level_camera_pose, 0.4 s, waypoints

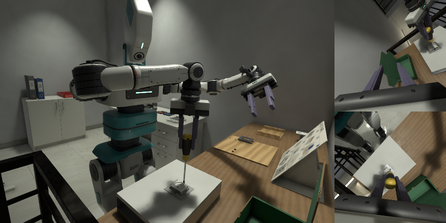R 81 253 562, 0 100 0, 100 0 -10, 33. L 345 112 582, -25 48 -84, -62 58 52, 50. Base. Camera 1296, 1 23 97, 100 -4 0
R520563390500600500600500490033 L586528396475548416438558552050 B500500500

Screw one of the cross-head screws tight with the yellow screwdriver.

R520564390500600500549500413023
